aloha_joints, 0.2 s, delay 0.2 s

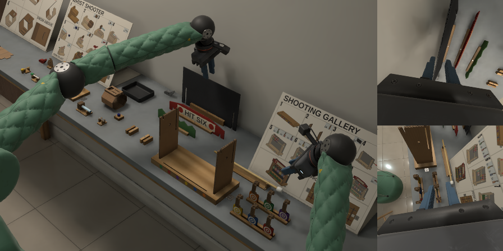R joints 67 53 -35 91 -76 95 -55, 831 -390 209, 18 64 -75, 98 -5 19, 29. L joints 102 13 -88 41 -92 88 -65, 1106 122 206, 26 -2 -97, -96 5 -26, 25. Torso joints 463. Base. Camera -215 -821 1124, 64 50 -58, 64 -77 4
[1.788, 0.230, -1.533, 0.715, -1.605, 1.537, -1.136, 0.23, 1.178, 0.932, -0.605, 1.586, -1.331, 1.652, -0.958, 0.26, 0.463, 0.000, 0.000, 0.000]

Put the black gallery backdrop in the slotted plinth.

[1.783, 0.227, -1.536, 0.710, -1.609, 1.532, -1.136, 0.23, 1.177, 0.933, -0.605, 1.585, -1.331, 1.652, -0.959, 0.26, 0.463, 0.000, 0.000, -0.001]
